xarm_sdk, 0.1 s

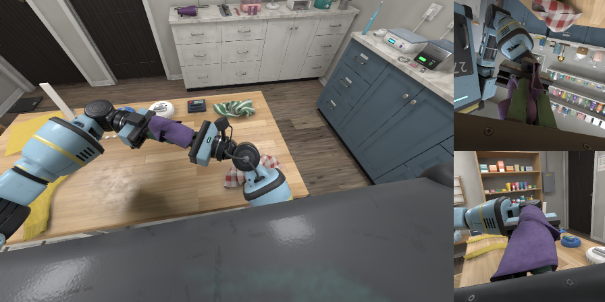R 449 85 1058, 44 89 12, 88 -45 12, 8. L 458 95 1028, -43 -89 -15, 90 -44 2, 8. Base. Head -10 55. Camera 140 -12 1381, 57 -10 -82, -17 -99 0
right.set_servo_cartesian([448.6, 84.8, 1058.3, 44.9, -79.9, -161.5])
right.set_gripper_position(60)
left.set_servo_cartesian([458.2, 94.8, 1027.7, 173.4, 81.6, 57.4])
left.set_gripper_position(65)
base.move(0.0, 0.0, 0.0)
head.move(-9.9, 54.9)

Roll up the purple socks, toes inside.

right.set_servo_cartesian([445.4, 78.2, 1057.3, 45.4, -79.9, -162.1])
right.set_gripper_position(70)
left.set_servo_cartesian([458.6, 96.4, 1027.1, 174.2, 81.7, 58.2])
left.set_gripper_position(51)
base.move(0.0, -0.1, 0.0)
